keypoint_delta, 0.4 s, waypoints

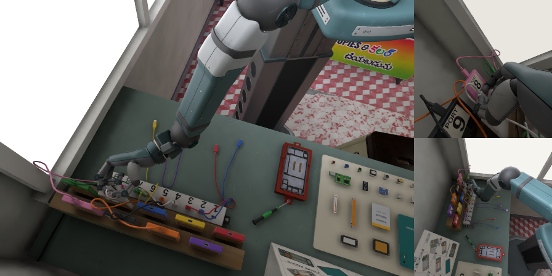R -185 627 152, -32 22 -92, -94 3 33, 1, tips 18 34 106, 18 56 109, 7 45 63. Base. Camera 1599, 7 89 45, 100 -7 0

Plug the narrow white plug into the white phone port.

R501506499495500502504500499t503520488i505480486m500500500 B500500500
